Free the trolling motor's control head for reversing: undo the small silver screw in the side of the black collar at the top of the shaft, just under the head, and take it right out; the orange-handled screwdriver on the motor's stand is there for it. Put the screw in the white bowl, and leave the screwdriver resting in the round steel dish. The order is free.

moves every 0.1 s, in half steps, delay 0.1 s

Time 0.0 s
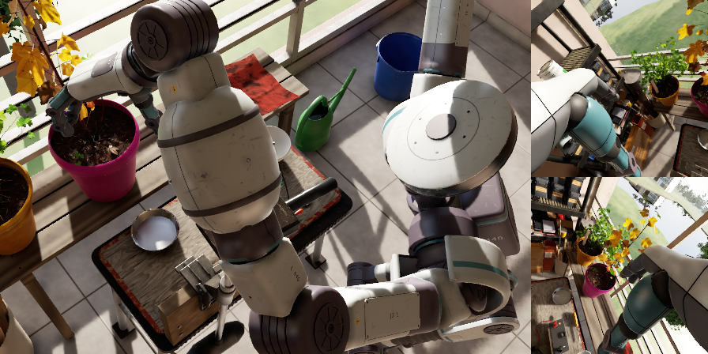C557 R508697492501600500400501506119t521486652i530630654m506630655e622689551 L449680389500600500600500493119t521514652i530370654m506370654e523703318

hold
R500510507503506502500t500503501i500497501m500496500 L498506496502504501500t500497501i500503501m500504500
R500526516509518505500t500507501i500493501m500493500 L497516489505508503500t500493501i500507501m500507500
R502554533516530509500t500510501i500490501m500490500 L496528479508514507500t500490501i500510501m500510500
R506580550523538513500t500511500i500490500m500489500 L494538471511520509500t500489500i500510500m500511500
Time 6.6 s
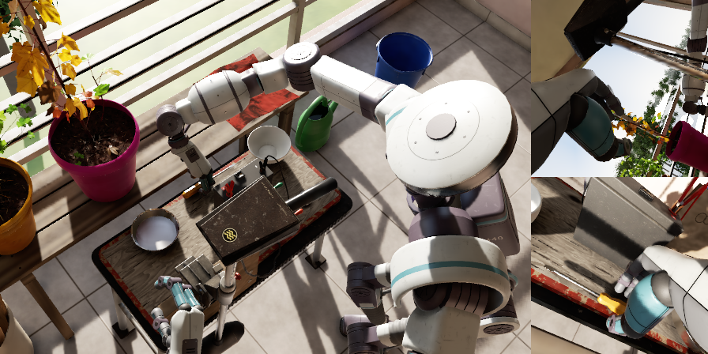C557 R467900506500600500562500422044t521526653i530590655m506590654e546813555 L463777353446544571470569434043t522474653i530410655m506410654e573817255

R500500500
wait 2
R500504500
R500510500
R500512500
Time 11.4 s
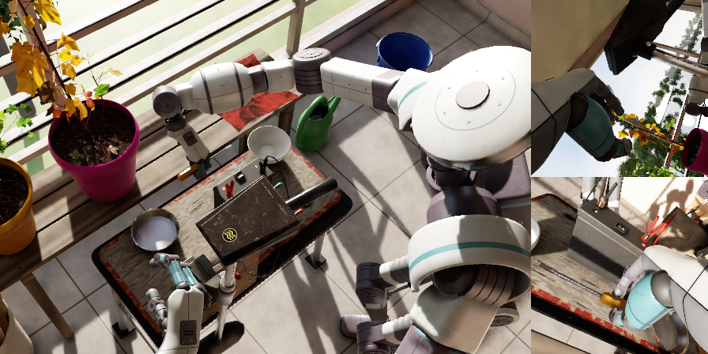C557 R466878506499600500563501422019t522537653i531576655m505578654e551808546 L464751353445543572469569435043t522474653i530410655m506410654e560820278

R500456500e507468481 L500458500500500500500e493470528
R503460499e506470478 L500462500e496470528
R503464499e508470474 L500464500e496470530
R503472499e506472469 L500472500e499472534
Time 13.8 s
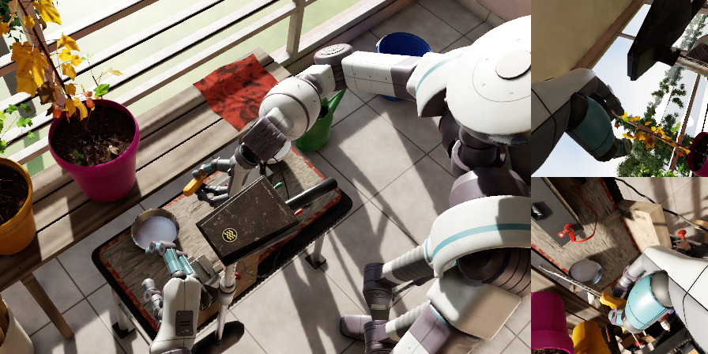C557 R476820453410539521523582447019t522537653i531576655m505578654e568802545 L463741353446544572470569435043t522474653i530410655m506410654e559811291

R572456419512488555500 L500500500
R576460419514488556500 L500500500
R580464421513488558500
R583466421511488557500 L499502502
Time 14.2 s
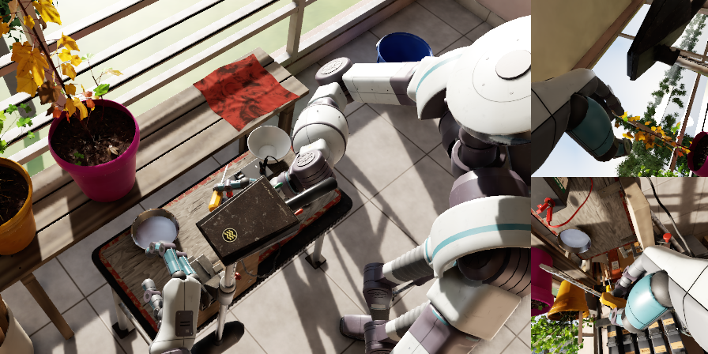C557 R490810436401498515492590457019t522537653i531576655m505578654e571811539 L463741353446544572470569435043t522474653i530410655m506410654e559811292

R585468417511486557500
R584470414509486556500
R582468413509486556500
R580464412508486555500 L498500499
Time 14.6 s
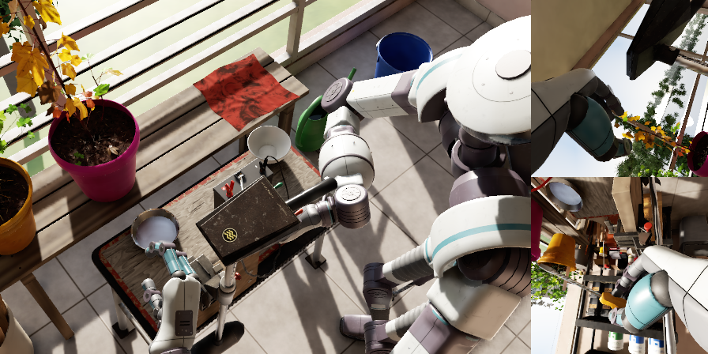C557 R508801417409459504461583461019t522537653i531576655m505578654e578823529 L463741353446544572470569435043t522474653i530410655m506410654e559811292

R576460408507486552500e501534445
R569458404507486552500e486526441 L500502500
R561456399505486551500e473520434 L500502500
R555456396503484550500e463514428
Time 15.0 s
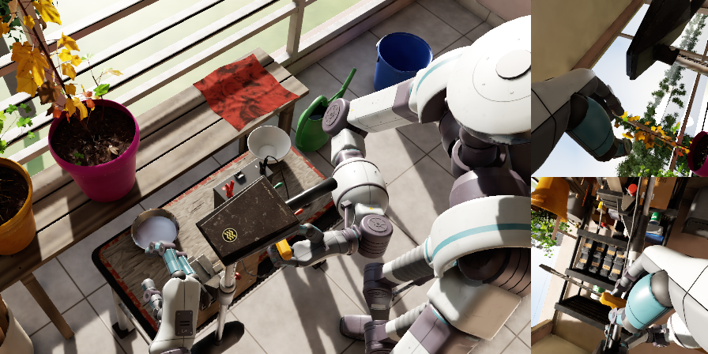C557 R524790397431428493436565459019t522537653i531576655m505578654e579831517 L463741353446544572470569435043t522474653i530410655m506410654e559811292

R547454391502484549500e451508421
R540454387500484548500e441500413 L498502499
R528452382496484546500e433490404
R519450379496486544500e427482398
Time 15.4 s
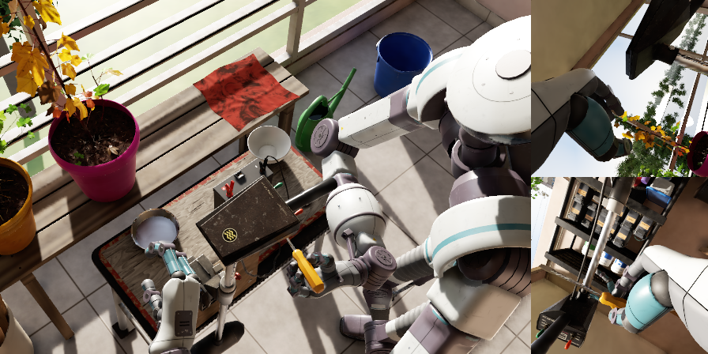C557 R534780376457411487424544452019t522537653i531576655m505578654e569834500 L462741353446544572470569435043t522474653i530410655m506410654e559811292

R508450378495486541500t504529490i498480492m501490496e422472391 L500502500
R500448375496486539500e421462388
R489446374494486538500e423452384
R481444381492488534500e428444385 L499500502
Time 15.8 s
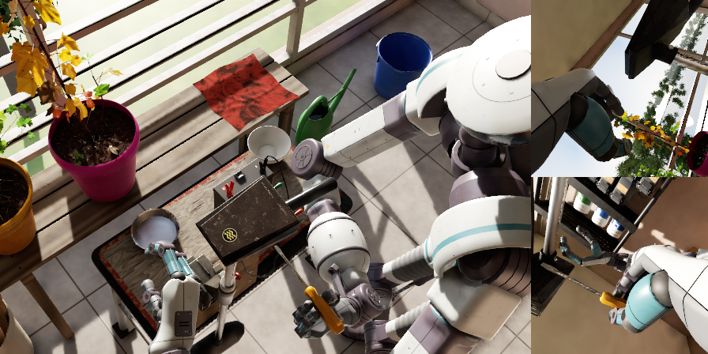C557 R538767348491401490420514442019t522537653i529576655m506577654e554829477 L462742353446544572470569435043t522474653i530410655m506410654e559812292

R464448426494492522500e441448429 L499502502498500499500
R448452482499496509500e457458487
R448462514e470472520 L501498503
R461474519e482482520
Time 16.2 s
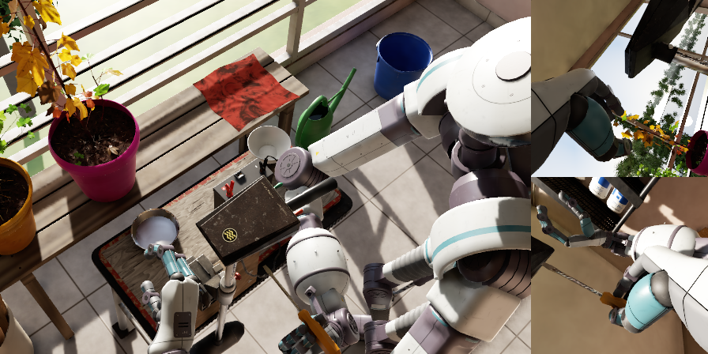C557 R531757336505400494422500437019t522537653i529576655m506577654e542819462 L462742353446545571470569434043t522474653i530410655m506410654e559811292

R481488510
L500500496
R497500498 L500500496
hold
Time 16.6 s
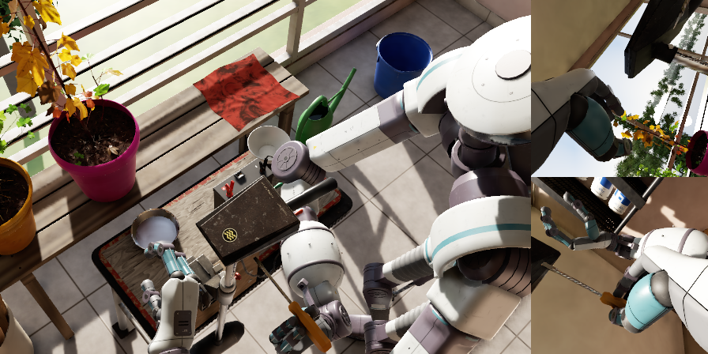C557 R527754338505400493422501437019t522537653i529576655m506577654e539816465 L462742353446545571470569434043t522474653i530410655m506410654e559811292

hold
hold
R496502502
R493504505
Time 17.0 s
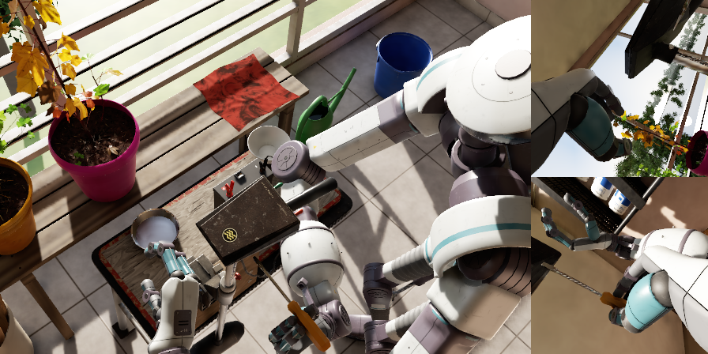C557 R527754338505400493422501437019t522537653i529576655m506577654e539816465 L462742354446545571470569434043t522474653i530410655m506410654e559811292

R487506511
R485506514
R486504513
R492502507
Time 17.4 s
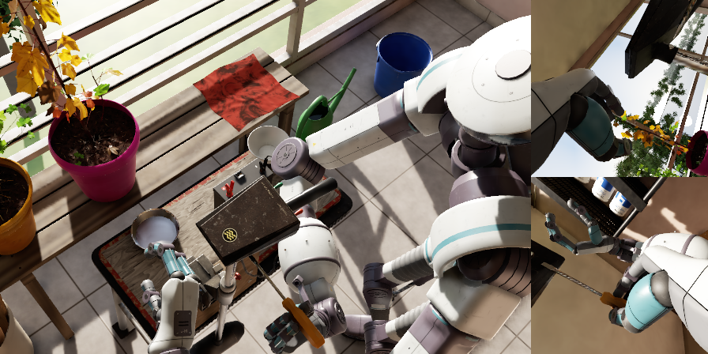C557 R524756340505400493422501437019t522537653i529576655m506577654e539816467 L462742353446545571470569434043t522474653i530410655m506410654e559811292

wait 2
R500500500
hold
R499500502
R495500504
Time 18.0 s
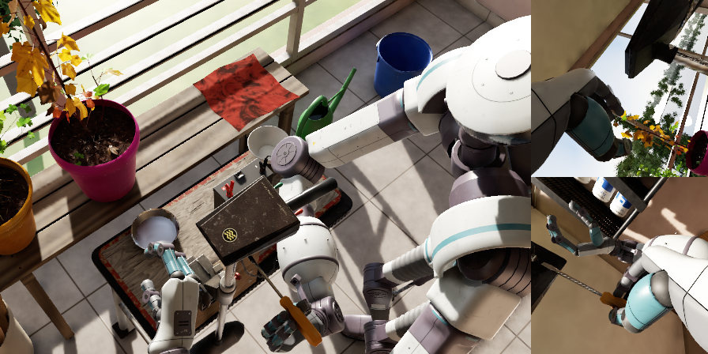C557 R524756341505400493422501437019t522537653i529576655m506577654e539816468 L462742353446545571470569434043t522474653i530410655m506410654e559811292

R492498507
R491498508
R493498508
R497500505
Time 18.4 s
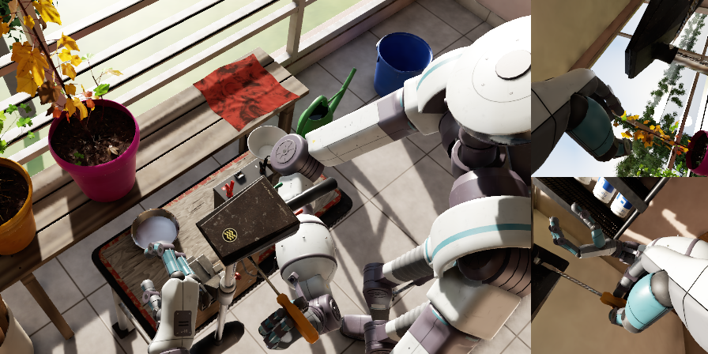C557 R522756342505400493422501437019t522537653i529576655m506577654e538815470 L462742353446545571470569434043t522474653i530410655m506410654e559811292

hold
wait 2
R500498500t503529490m501492497
hold
R499498502
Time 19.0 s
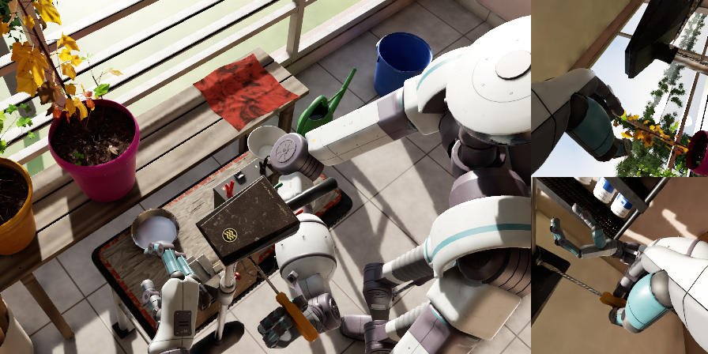C557 R522756343505400493422501437019t522537653i529576655m506577654e538815470 L462742353446545571470569434043t522474653i530410655m506410654e559811292

R498498503
R497498505
R497500505
hold
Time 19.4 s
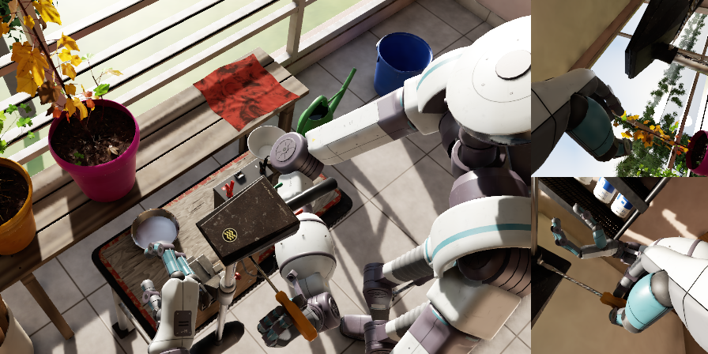C557 R522756343505400493422501437019t521537653i529576655m506577654e538815471 L462742353446545571470569434043t522474653i530410655m506410654e559811292

hold
hold
R493498508
R491498511
R491498511
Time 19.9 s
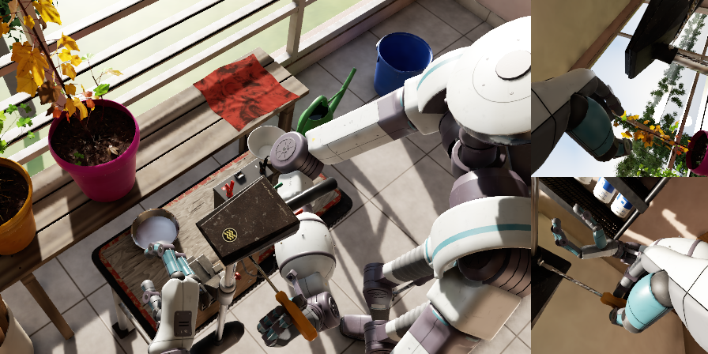C557 R522756343505400493422501437019t521537653i528576655m506577654e538815471 L462742353446545571470569434043t522474653i530410655m506410654e559811292

R494498510501502498500
R495496513509504489500e507506520
R498496515517504475500e520518530
R500494516520504470500e528524532
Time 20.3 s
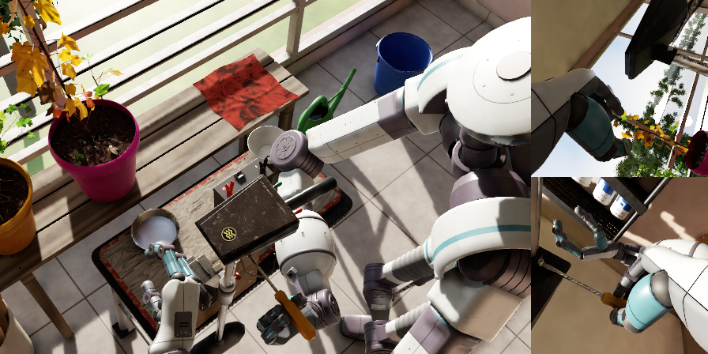C557 R521755344502401490422505438019t520538653i528576655m506577655e539815473 L462742353446545571470569434043t522474653i530410655m506410654e559811292

R502492517522506469500e528524528
R500492516522506469500
R498492515523506467500t506526491i501477491m500488494
R498492515523506467500
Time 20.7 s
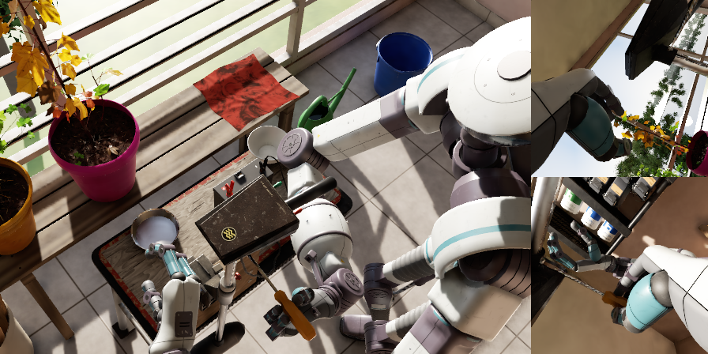C557 R522755344481405475425531442019t519541652i528579656m506581656e544820478 L463742353446545571470569434043t522474653i530410655m506410654e559811292

R498492515523506467500t507524492i501475491m501486494
R498492515523506467500e487488495
R498490515523506472500e481482489
R495492513515504481500
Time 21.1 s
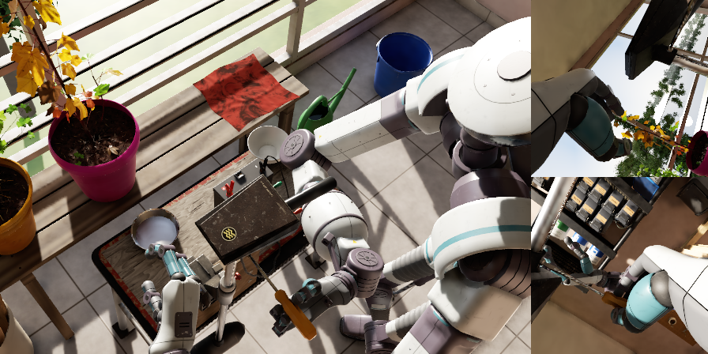C557 R522754345459417461433556451019t520539652i528578655m506579655e544820478 L463742353446544571470569434043t522474653i530410655m506410654e559811292

Rt506527491i501478492m500489496
hold
hold
R501500498
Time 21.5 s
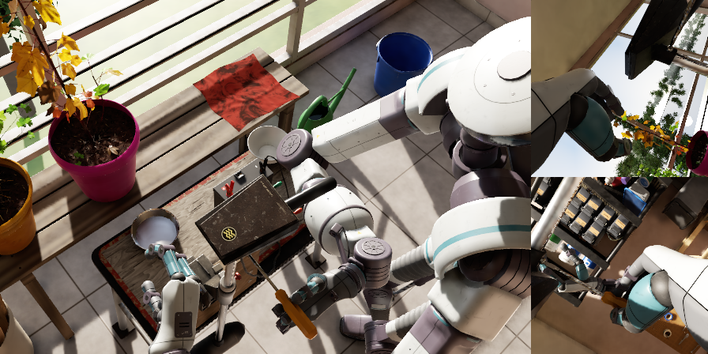C557 R523754344453424456438565456019t520539653i530577655m506578655e543819477 L462742353446545571470569434043t522474653i530410655m506410654e559811292

R514504483
R533522466
R549540463
R547558511506498506500
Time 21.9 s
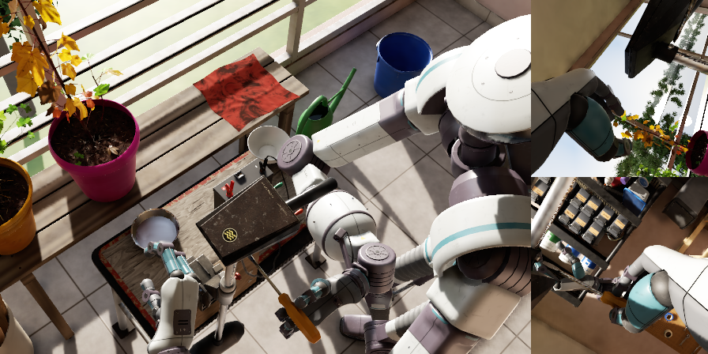C557 R526756341452424456438565456019t522538653i531577655m506578655e544821471 L462742354446545571470569434043t522474653i530410655m506410654e559811292

R532568574514496512500e514500616
R514574616518494517500e510476672
R502572628520492518500e516460689 L497500510
R495572622523492520500e524444691
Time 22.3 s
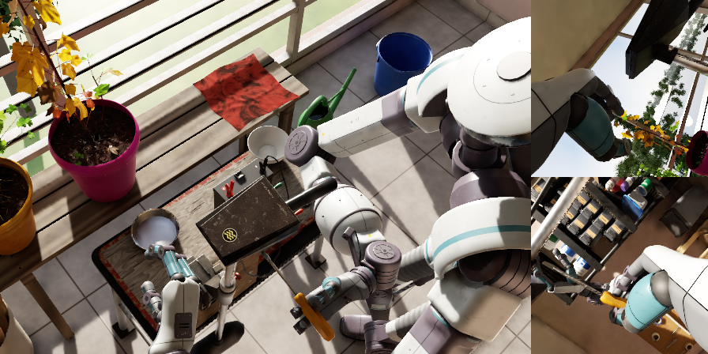C557 R534769351458425449434564460019t522538653i531577655m506578655e549822489 L462742353446545571470569434043t522474653i530410655m506410654e559811292

R489572616526492519500e531430684
R479570613527492520500e538416674
R468570616528492523500e543406661
R457568616532492525500e547398647
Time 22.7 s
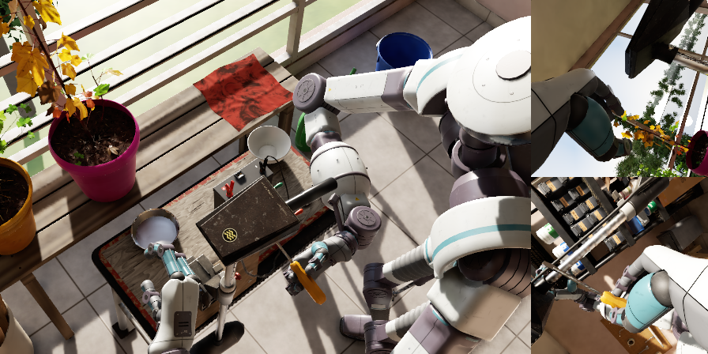C557 R533785375472431434428561467019t522538653i531577655m506578655e556809527 L462742353446545571470569434043t522474653i530410655m506410654e559811292

R444570613534490524500t506528491i498478492m500490496e550396630
R432568606539490525500e544396608 L501500498
R420568599542490527500e537404584
R410564592544490528500e525414561
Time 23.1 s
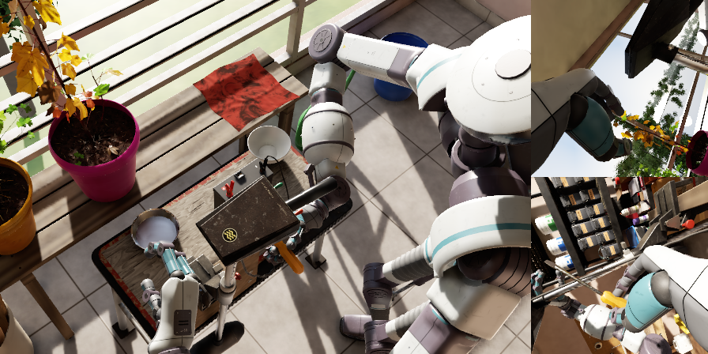C557 R523800398488446417420555476019t522538653i529577655m506577655e566788554 L462742354446545571470569434043t522474653i530410655m506410654e559811292

R403562585545490526500e511422541
R396560576547490527500e495430525
R393558570549490528500e478434510
R391560562551492527500t504529490m500492497e460434498
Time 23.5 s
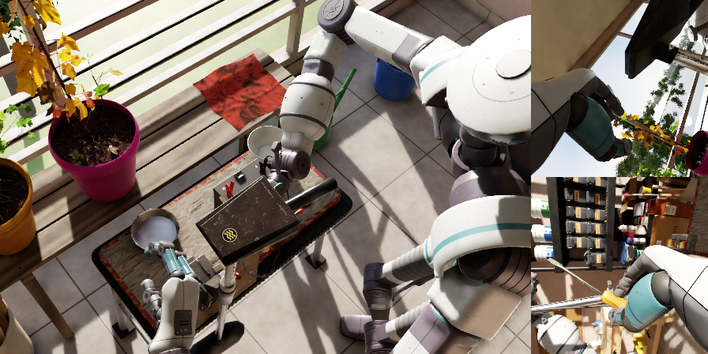C557 R504814416503474403412544486019t523538653i528577655m506576654e569771564 L462742354446545571470569434043t522474653i530410655m506410654e559811292

R386558557552492525500e445430487
R387558553554490526500
R389560549555490525500
R393562542555490525500
